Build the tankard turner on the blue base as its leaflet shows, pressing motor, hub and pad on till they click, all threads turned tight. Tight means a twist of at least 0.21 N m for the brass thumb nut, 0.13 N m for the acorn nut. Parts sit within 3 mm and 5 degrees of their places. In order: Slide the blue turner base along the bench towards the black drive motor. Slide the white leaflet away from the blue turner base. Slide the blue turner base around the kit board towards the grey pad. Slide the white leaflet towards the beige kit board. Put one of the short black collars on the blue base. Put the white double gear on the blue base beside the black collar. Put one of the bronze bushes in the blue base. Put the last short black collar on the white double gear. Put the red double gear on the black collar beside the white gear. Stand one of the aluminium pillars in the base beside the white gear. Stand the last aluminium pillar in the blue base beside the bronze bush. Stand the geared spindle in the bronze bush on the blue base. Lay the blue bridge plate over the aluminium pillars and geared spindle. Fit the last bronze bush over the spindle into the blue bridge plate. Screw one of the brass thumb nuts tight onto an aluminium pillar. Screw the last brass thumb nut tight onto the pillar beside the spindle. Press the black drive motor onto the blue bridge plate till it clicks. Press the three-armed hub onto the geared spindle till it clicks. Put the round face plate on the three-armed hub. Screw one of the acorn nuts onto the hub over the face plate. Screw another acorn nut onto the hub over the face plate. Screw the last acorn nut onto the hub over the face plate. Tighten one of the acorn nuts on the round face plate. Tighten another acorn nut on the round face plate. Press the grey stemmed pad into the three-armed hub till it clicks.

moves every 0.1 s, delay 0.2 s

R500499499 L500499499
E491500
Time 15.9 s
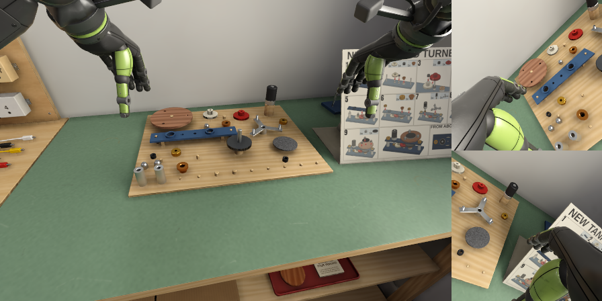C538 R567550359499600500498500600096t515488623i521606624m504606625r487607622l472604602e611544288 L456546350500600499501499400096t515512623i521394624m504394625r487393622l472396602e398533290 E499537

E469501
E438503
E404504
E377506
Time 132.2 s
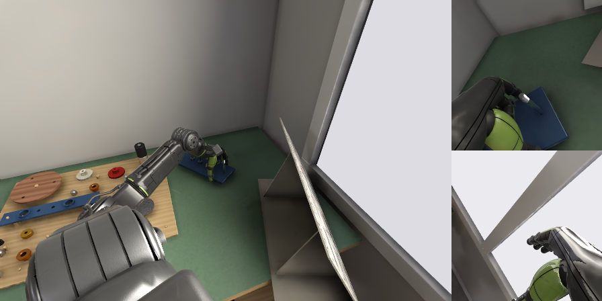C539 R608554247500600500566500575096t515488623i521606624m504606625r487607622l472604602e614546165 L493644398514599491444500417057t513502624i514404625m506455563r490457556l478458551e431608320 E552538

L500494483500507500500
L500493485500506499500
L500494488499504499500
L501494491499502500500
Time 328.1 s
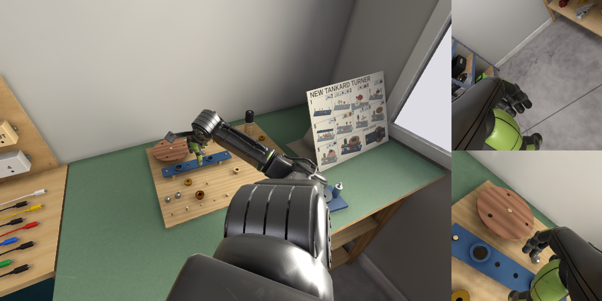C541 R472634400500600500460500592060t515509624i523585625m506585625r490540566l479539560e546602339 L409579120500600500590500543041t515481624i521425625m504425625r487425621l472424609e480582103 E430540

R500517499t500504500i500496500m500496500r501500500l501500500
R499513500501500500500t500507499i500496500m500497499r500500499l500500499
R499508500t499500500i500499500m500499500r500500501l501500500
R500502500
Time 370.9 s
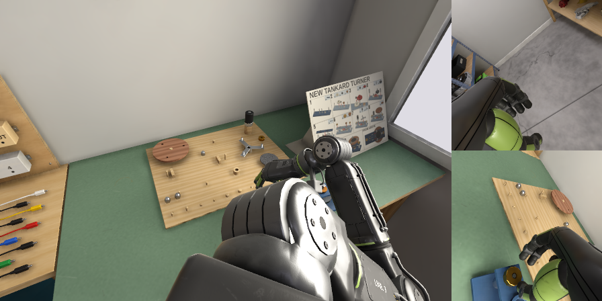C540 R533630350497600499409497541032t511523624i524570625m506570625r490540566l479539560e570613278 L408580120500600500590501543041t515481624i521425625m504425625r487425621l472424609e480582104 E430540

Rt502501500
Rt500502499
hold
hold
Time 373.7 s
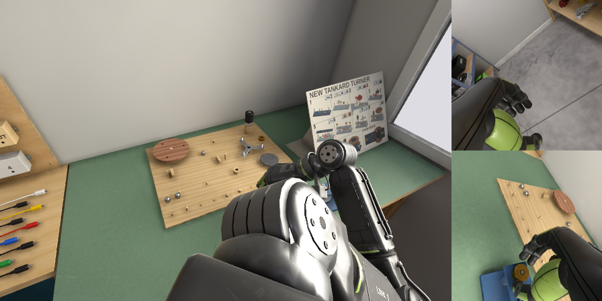C540 R534630348497600499409497541032t516523624i524570625m506570625r490540566l479539560e570613276 L408580120500600500590500543041t515481624i521425625m504425625r487425621l472424609e480582104 E430540

R500501501500476500500
R500501501499469500500
R500501502499468500500
R499500502500470499500
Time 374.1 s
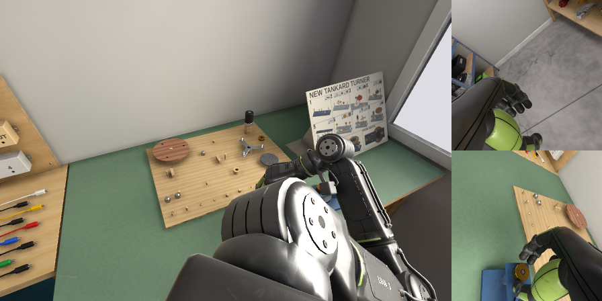C540 R534630348497600498401497510033t515523624i524570625m507571625r490540566l479539560e573610284 L408580120500600500590500543041t515481624i521425625m504425625r487425621l472424609e480582104 E430540

R499500501500479499500
R500500501500491500500
hold
R499500501500500500500t499498501
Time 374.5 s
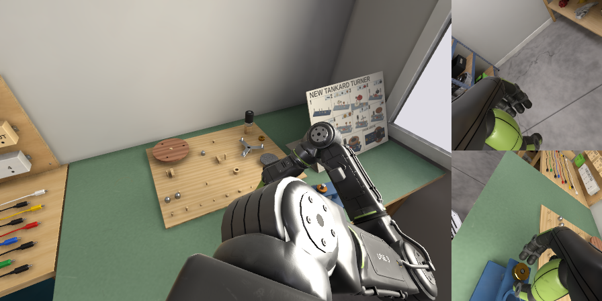C540 R534630348498600497402498479031t516525624i524570625m507571625r490540566l479539560e576606292 L408580120500600500590500543041t515481624i521425625m504425625r487425621l472424609e480582104 E430540

R499500501t499497501
Rt500503500i500495500m500495500
R500502501t500504500
Rt500505500i500495500
Rt500504500i500494500m500495500
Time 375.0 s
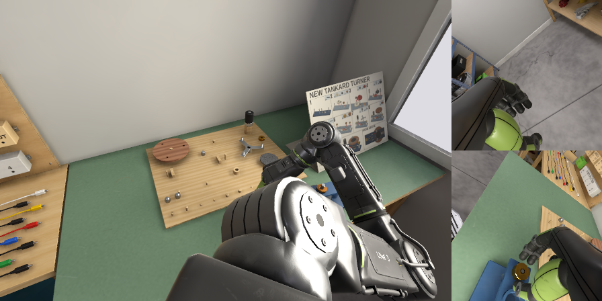C540 R534630348498600498402498479028t515525624i524568625m507569625r490540566l479539560e576606292 L408580120500600500590500543041t515481624i521425625m504425625r487425621l472424609e480582104 E430540

Rt500498500i500499500m500495500
Rt500501500i499498500m499500500
Rt501511497i499494498m499497498r500500499l500500499
Rt502521494i498490497m499493497r500500497l500500497
Rt502524492i498488496m500490496l501500497
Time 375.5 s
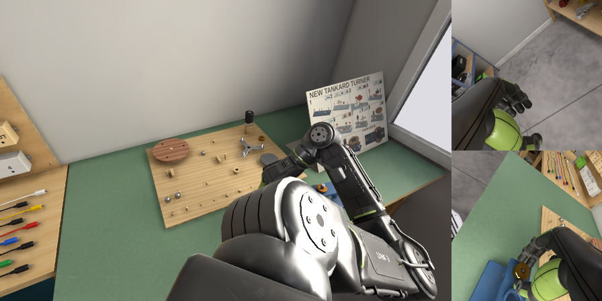C540 R534630348498600498402498479022t515528624i524565626m506565625r490540566l479539560e576606292 L408580120500600500590500543041t515481624i521425625m504425625r487425621l472424609e480582104 E430540

Rt502524492i498487496m500490496r500500497
Rm500490496r500500497l501501498
R499500500500503500500t502524492i498486496l500500498
R499500500500508500500t502525491m500489496r500500497l500500498
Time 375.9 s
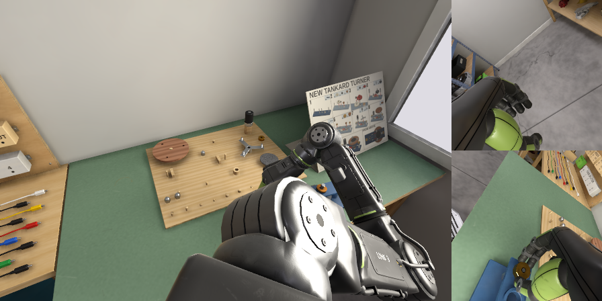C540 R534630348498600497402498479019t516530624i524564626m506564625r490540562l479539556e575606292 L408580120500600500590500543041t515481624i521425625m504425625r487425621l472424609e479582104 E430540

R499500500500512500500r500500497l500500498
R499500500500514500500t503526490i497486495l500501498
R499500500500515500500m499488495r500501497l500501498
R499500500500514500500e494508488
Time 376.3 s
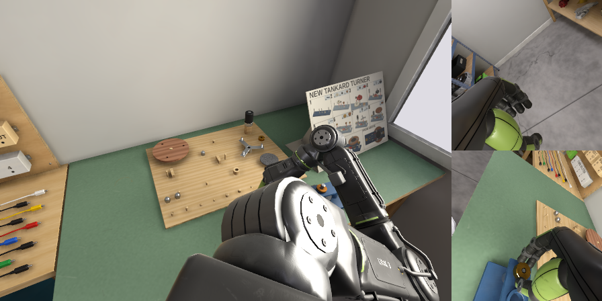C540 R534630348497600498400497495019t513530624i524563626m507564625r491540559l479540554e575608287 L408580120500600500590500543041t515481624i521425625m504425625r487425621l472424609e479582104 E430540

R499500501500513500500
R499500501500514500500t506526490r499501499l500501499
R499500500500514500500
R499500500500514500500
